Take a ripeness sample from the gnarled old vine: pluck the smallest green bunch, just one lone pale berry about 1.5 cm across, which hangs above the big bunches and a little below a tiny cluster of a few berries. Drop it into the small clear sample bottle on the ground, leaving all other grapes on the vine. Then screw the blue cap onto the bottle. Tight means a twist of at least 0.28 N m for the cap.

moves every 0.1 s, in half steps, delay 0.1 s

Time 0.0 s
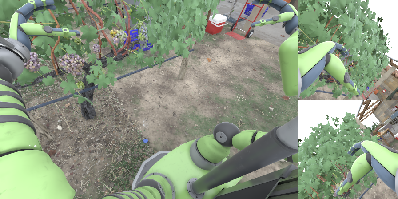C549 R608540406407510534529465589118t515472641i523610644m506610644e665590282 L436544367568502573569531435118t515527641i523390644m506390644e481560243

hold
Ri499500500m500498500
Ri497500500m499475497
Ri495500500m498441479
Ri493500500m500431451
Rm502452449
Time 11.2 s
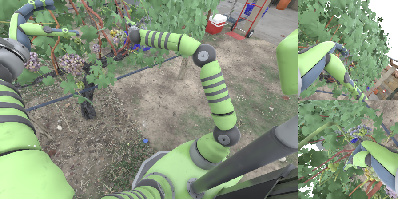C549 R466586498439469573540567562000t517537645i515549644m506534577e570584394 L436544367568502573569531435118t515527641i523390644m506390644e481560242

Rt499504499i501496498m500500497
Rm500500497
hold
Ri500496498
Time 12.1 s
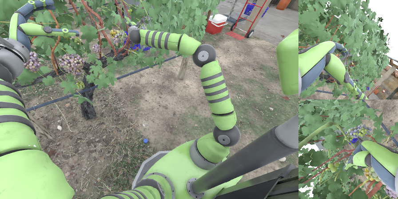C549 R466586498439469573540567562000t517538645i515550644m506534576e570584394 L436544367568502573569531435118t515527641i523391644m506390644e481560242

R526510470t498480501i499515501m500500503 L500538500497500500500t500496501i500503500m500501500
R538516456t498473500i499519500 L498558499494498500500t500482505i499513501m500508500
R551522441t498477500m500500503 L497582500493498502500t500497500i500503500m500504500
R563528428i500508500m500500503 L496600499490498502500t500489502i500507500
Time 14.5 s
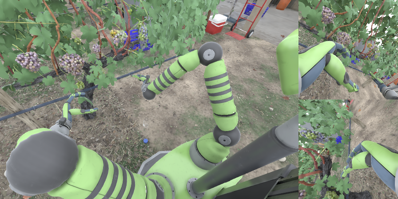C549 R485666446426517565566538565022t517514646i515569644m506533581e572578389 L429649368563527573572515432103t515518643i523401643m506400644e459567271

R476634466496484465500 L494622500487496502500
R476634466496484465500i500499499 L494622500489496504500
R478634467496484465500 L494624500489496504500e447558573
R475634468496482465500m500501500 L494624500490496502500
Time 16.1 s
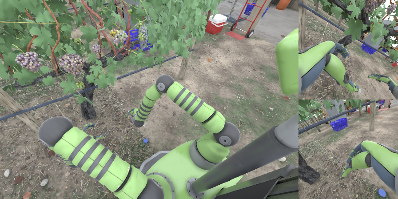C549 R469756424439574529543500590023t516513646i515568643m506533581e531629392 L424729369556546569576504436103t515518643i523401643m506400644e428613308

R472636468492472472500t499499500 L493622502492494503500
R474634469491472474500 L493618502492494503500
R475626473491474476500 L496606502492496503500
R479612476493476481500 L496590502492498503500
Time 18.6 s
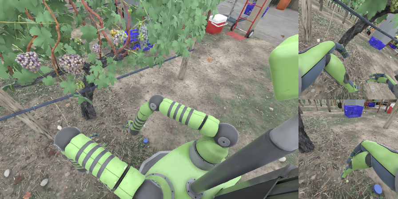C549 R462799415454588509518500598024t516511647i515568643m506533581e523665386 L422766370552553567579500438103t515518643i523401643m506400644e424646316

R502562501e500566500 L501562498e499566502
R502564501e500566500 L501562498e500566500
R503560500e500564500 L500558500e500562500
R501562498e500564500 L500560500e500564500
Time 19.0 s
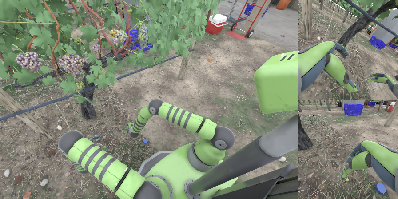C549 R462809415454588509518500598024t516511647i515568643m506533581e523675386 L422776369552553567579500438103t515518643i523401643m506400644e424656316

R500558500e500562500 L502558501e500562500
R500560500e500564500 L502560501e500564500
R500558500e500562500 L502558501e500560500
R500558500e500562500 L500558500e500562500
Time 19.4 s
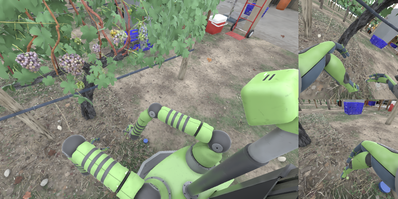C549 R462819415454588509518500598024t516511647i515568643m506533581e523685386 L422786370552553567579500439103t515518643i523401643m506400644e424666316

R500560500e500562500 L501558498e500562500
R500560500e500564500 L501560498e500564500
R500560500e500562500 L501558498e500562500
R501552498e502556501 L500552500e502556501
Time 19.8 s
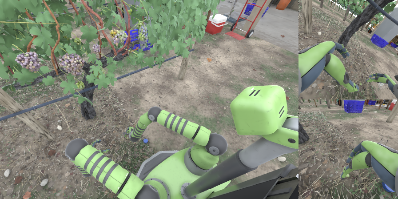C549 R462829415454588509518500598024t516511647i515568643m506533581e523695386 L422796370552553567579500439103t515518643i523401643m506400644e424676316

R501540498e500544503 L500540500e502544501
R500524500 L500524500
R502512501
hold
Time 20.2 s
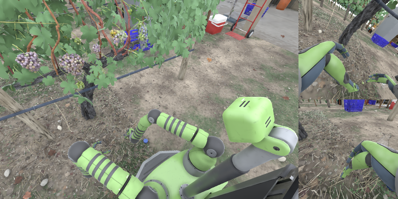C549 R462834415454588509518500598024t516511647i515568643m506533581e523700386 L422801370552553567579500439103t515518643i523401643m506400644e424681316

hold
R503510500
R504522501
R510544504
R513558506
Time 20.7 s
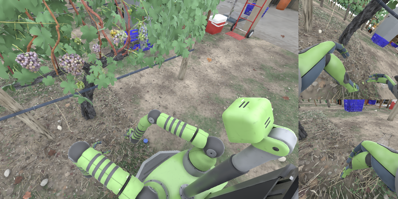C549 R462836415454588509518500598024t516511647i515568643m506533581e523703386 L422801370552553567579500439103t515518643i523401643m506400644e424682316

R512566508
R512564505
R506556502
R504546501
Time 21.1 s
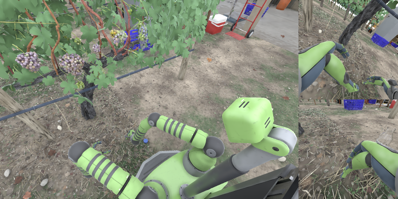C549 R464846416454588509518500598024t516511647i515568643m506533581e525713385 L422801370552553567579500439103t515518643i523401643m506400644e424682316

R502536501
R500526500
R500514500
hold
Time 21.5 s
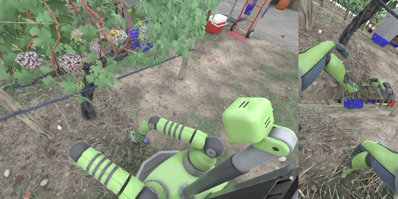C549 R464852417454588509518500598024t516511647i515568643m506533581e525718384 L422801370552553567579500439103t515518643i523401643m506400644e424682316

hold
hold
R500500500
R500502500
R500504500
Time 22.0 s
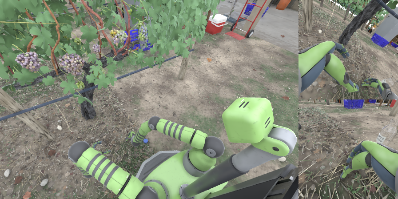C549 R464853416454588509518500598024t516511647i515568643m506533581e525719384 L422801370552553567579500439103t515518643i523401643m506400644e424682316

R500506500
R498506499
R498508499
R498508499
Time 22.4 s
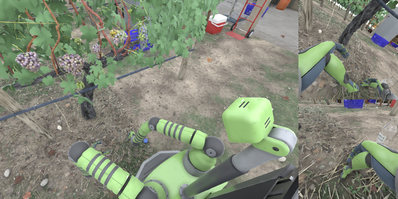C549 R464854416454588509518500598024t516511647i515568643m506533581e526720384 L422801370552553567579500439103t515518643i523401643m506400644e424682316

R500506500
R500498500t498500500
Rt498501501i500498500
Rt499506501i500495499m501500497
Rt499509501i500492498m501500496
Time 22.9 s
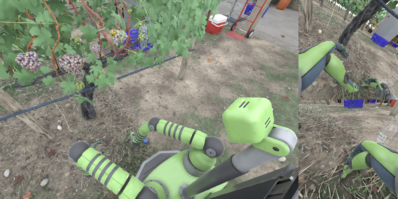C549 R464854416454588509518500598023t516512647i515567643m506533581e526721384 L422801370552553567579500439103t515518643i523401643m506400644e424682316

Rm501500496
Rt499508500i501496499m500500496
Rt498497499i500505502m500500499
Rt498501499i500501502m500499503
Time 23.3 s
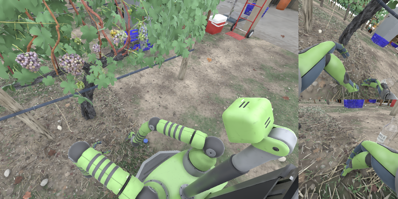C549 R464854416454588509518500598014t517518647i516560641m506534578e526720384 L422801370552553567579500439103t515518643i523401643m506400644e424682316

Rt498502500i499500502m500499503
hold
Rt498504500i500496500
Ri500495500
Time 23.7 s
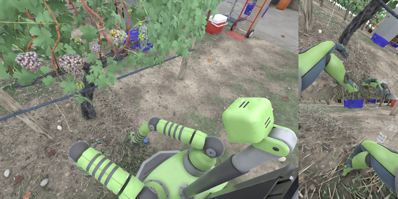C549 R464854417454588509518500598014t516518647i515561644m506534580e526721384 L422801370552553567579500439103t515518643i523401643m506400644e424682316

Ri500495500
Rt499504500i500495500
Rt499504500i500494500
R501500498t499504500i500494500
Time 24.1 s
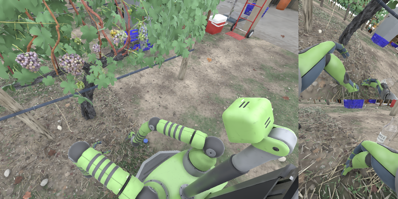C549 R464854417454588509518500598011t516520647i515557644m506534580e526720384 L422801370552553567579500439103t515518643i523401643m506400644e424682316

Rt499504499i500493499
Rt498504500i500492499
Rt499505500i500493499
Rt499502500i500497498
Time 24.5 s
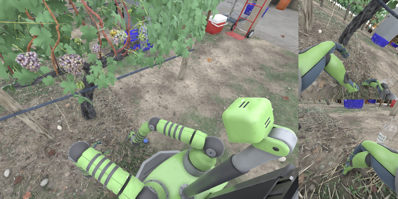C549 R464854417454588509518499598005t516523647i515552645m506534580e526720384 L422801370552553567579500439103t515518643i523401643m506400644e424682316

Rt499506500i501494497m500500499
Rt499508500i501493496m501500496
hold
Rm500500496
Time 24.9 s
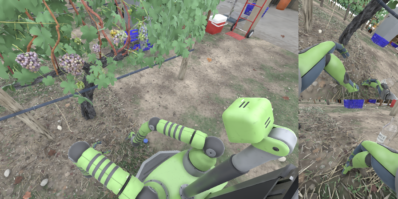C549 R464854416454588509518500598004t517524647i515551643m506535578e526720384 L422801370552553567579500439103t515518643i523401643m506400644e424682316

Rm500500496
hold
Rm501500496
hold
hold
